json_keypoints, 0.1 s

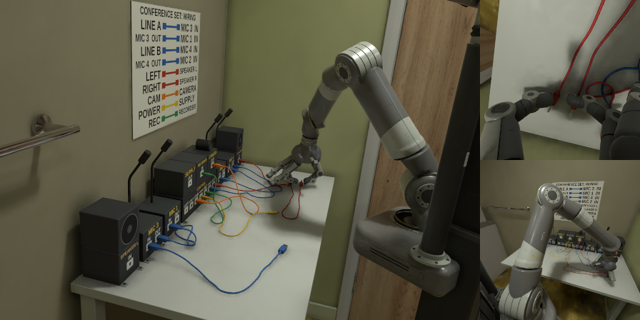R 584 -73 21, 16 -7 -98, 48 88 1, 21, tips 0 -23 158, 30 125 157, 0 21 160, -30 124 157. Camera -430 1059 574, 74 -60 -30, -61 -79 7
{"arm": {"points": [564.7, -63.8, 139.0, 574.0, -90.6, 20.6, 593.7, -55.0, 21.1], "thumb": [0.0, -23.1, 158.1], "index": [30.3, 124.9, 156.9], "middle": [0.0, 20.9, 160.0], "ring": [-30.3, 124.4, 157.0]}}

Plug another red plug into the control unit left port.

{"arm": {"points": [564.0, -64.7, 126.8, 573.6, -91.5, 8.5, 593.3, -55.7, 9.0], "thumb": [0.0, -23.1, 157.9], "index": [30.3, 123.9, 157.5], "middle": [0.0, 21.6, 159.8], "ring": [-30.3, 124.1, 157.1]}}
